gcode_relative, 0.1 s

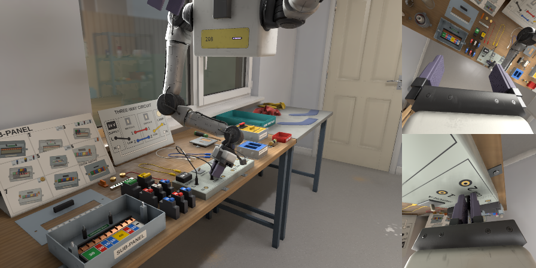R 179 23 853, 50 -21 -84, 39 92 0, 10. L 468 40 1446, 12 -43 -89, -96 -27 0, 94. Base. Camera 1057 553 1336, -79 -54 -29, -56 83 0

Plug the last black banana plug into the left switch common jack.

T1 G91 G1 X-0.1 Y-0.1 Z1.0 A-0.2 B-0.2 C0.0 S24.8
